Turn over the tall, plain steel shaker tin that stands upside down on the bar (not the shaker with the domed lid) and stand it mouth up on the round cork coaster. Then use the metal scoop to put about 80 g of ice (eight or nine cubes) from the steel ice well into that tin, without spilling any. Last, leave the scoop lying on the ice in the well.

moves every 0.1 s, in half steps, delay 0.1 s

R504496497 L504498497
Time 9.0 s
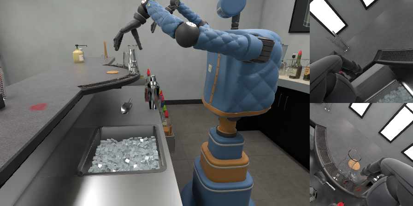C520 R504496631500600500400500491096t517487622i529606624m506607625r482607621e589488661 L462518503500600500600500509096t517513622i529394623m506393625r482393621e528502446

R504504497 L504504497e495522507
R502518498e500514498 L502518498e487556518
R500534498e499528496 L500536498e484582525
R502540498e500538498 L500544498e484590527
R504536497e498538498 L504536497e486580527
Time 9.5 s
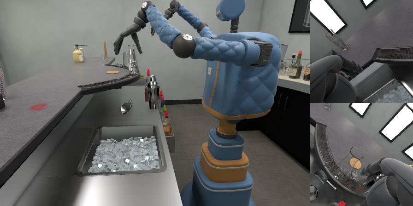C520 R504505631500600500400500491096t517487622i529606624m506607625r482607621e589494661 L461526503500600500600500509096t517513622i529394623m506393625r482393621e525518451

R506522497e500528498 L506522499e488564528
R508506497 L506506499e494542527
L506496497e499516516
hold
hold
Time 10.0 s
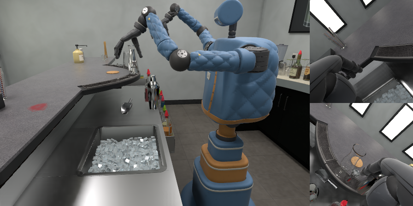C520 R504507631500600500400500491096t517487622i529606624m506607625r482607621e589498661 L462528503500600500600500509096t517513622i529394623m506393625r482393621e524527455

hold
R498500498496504503500r500498500 L508500487e501498484
R492500499493508505500t500505501i500497501m500499500 L518500473502502502500e505500457
R484504499485514509500t500502501i500498501m500498500 L530502450505504505500e512500423
R477506498478518512500t500506502i500496501m500496500 L541504428505506505500e523498395
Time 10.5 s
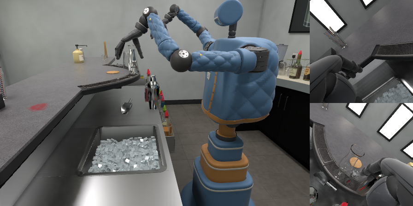C520 R501508631495600491400495499096t517490623i529604624m506606625r482605621e588501662 L466529495498600502600502507096t517513622i529394623m506393625r482393621e525528445

R469508497472524515500t500498500i500501500m500499500 L550506413505508505500e538496376
R463510498470528515500i500502499 L557506405507508505500e553496370
R464512500468530517500 L559506401507508505500e560512385
R466516502469530519500 L559506401507508505500e566524398
R466518504471530521500 L557506403507508505500e572530407
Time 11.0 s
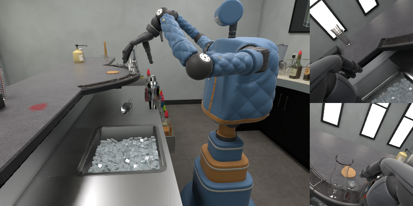C520 R491511630476592469405484526096t517489622i529601625m506605625r482605621e584517666 L479531472492599507600508501096t517513622i529394623m506393625r482393621e540530413

R468520501473530519500 L557508401507508505500
R468518501473532519500 L556508399507508505500
R470520503473534521500 L556506399507508505500
R475524506473534523500 L559506401507508505500
R475524508473532523500 L559508401505508505500
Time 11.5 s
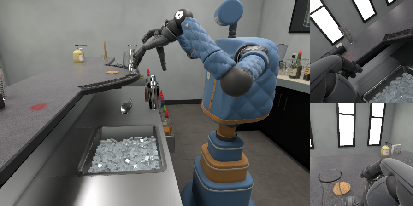C520 R479518631445572458424478561096t517489622i528601625m506605625r482605621e571545662 L496534443487598515599514493096t517513622i529394623m506393625r482393621e567536390

R475526510476532524500 L557508401505508505500
R475526510478534524500 L555508402507508505500
R478528512478532524500 L553508406507506505500
R482528513480530526500 L554506410505506505500e651410491
R485532517480530526500 L554504410505508505500e638402512
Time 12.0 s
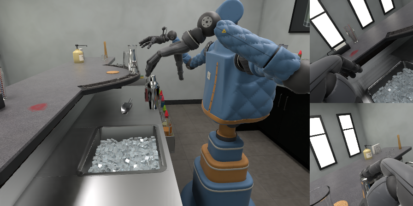C520 R472524634421550464448479583096t517489622i528601625m506605625r482605621e569566654 L509536420484597520597519487096t517513622i529394623m506393625r482393621e607523381

R483534519480530528500 L555502406507506507500e609428523
R483536521481530530500 L552504408507506507500
R487538520481530530500 L547506419505506505500
R490540524483530533500 L535506442503506504500
R493542530484528535500 L524502464502504502500
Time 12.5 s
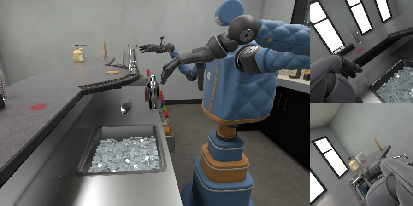C520 R467533641404519482479486597096t517489622i528601625m506605625r482605621e569587637 L521538397480594527595525483096t517513622i529394623m506393625r482393621e628513386

R495544533484526535500 L513498484
R498546535484526537500e506560400 L505496495
R500544535485522535500e502548404 L502498502
R503538530489518530500
R504528524492512524500
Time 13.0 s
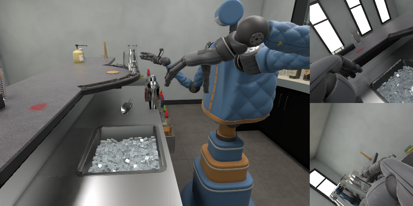C520 R466545650401486502503497600096t517489622i528601625m506605625r482605621e571602611 L522538395480594527595525482096t517513622i529394623m506393625r482393621e629514386

R503518516494508515500
hold
R501502504498502502500
hold
R502498502
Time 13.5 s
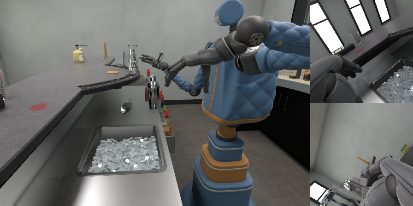C520 R466547652402479506507500600096t517489622i528600625m506605625r482605621e569604604 L522538395480594527595525482096t517513622i529394623m506393625r482393621e629514386

hold
hold
R505496503
L505494503
hold
hold
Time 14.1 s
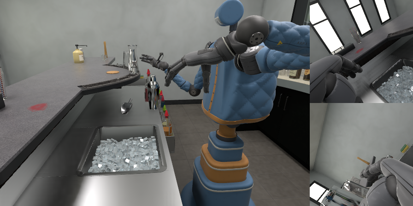C520 R466547652402479507507500600096t517489622i528600625m506605625r482605621e569604604 L523538395480594527595525482096t517513622i529394623m506393625r482393621e629513386

hold
R497498505
R491498506
R479496508
R469498509
R461498508e466486504
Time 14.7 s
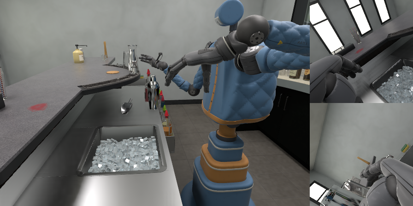C520 R462547653402479507507500600096t517489622i528600625m506605625r482605621e565602604 L523538395480594527595525482096t517513622i529394623m506393625r482393621e629513386

R455498507
R453498508
R452500506
R458498505
R466498504
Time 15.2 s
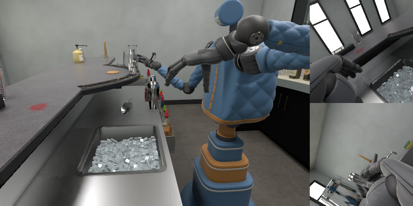C520 R449547655402479506507500600096t517489622i528600625m506605625r482605621e554598603 L523538395480594527595525482096t517513622i529394623m506393625r482393621e629513386

R478498504
R488498502
R496500503
R500498502
hold
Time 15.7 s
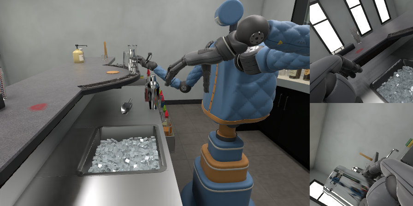C520 R444547655402479507507500600096t517489622i528600625m506605625r482605621e551596601 L523538395480594527595525482096t517513622i529394623m506393625r482393621e629513386

hold
Rt500505501i500499499m500497500r500497500
Rt500507501i500497499m500495500r500495500
Ri500498499m500495500
Rt500499500m500495500r500495500
Ri500497499m500495500r500495500
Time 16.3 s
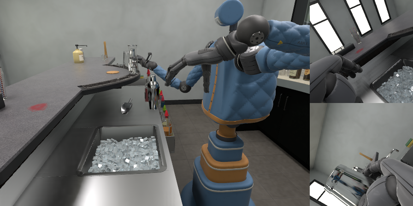C520 R444547655402479507507500600089t517493623i528597625m506599625r483598621e551596601 L523538395480594527595525482096t517513622i529394623m506393625r482393621e629513386

Ri500495500m500495500r500495500
Ri499495500m500495500r500495500
Ri499494500m500495500r500495500
Ri499495500m500495500r500495500
Ri499495500m500495500r500495500
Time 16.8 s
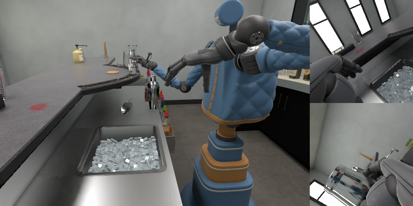C520 R444547655402479507507500600083t517491623i527589625m506591625r483591621e551596601 L523538395480594527595525482096t517513622i529394623m506393625r482393621e629513386

Ri499494500m500495500r500495500
Rm500495500r500495500
Ri499495500m500495500r500495500
Ri500495500m500495500r500495500
Ri500499500m500495500r500499500
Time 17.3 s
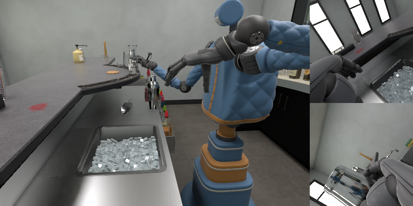C520 R444547655402479507507500600076t517491623i527581625m506584625r484584621e551596601 L523538395480594527595525482096t517513622i529394623m506393625r482393621e629513386

Ri500501500m500495500r500501500
Rm500495500
Rt500506502i500498500m500499500r500499500
Rt500516503i499492499m500498499
Rt500528503i499486498m500495498r500497500
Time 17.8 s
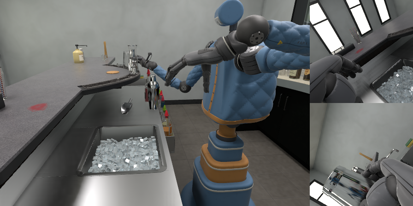C520 R444547655402479506507500600065t517498625i526579624m506580624r484583621e551596601 L523538395480594527595525482096t517513622i529394623m506393625r482393621e629513386

Rt501535501i499483497m500490498r500495500
Rt501529500i499482497m500489498
Rt501526498i498480496m500487497r500495499
hold
Rt500523499
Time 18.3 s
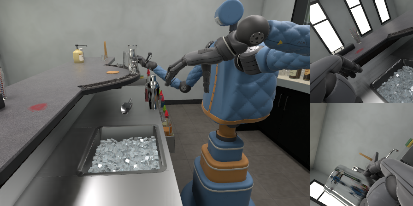C520 R444547655402479507507500600055t518508625i526578624m506580624r484582621e551596601 L523538395480594527595525482096t517513622i529394623m506393625r482393621e629513386

hold
Rr500495500
R502498502
R502492502
R502482502e499494516
R502460498506500497500e495488529
R503438493511500490500
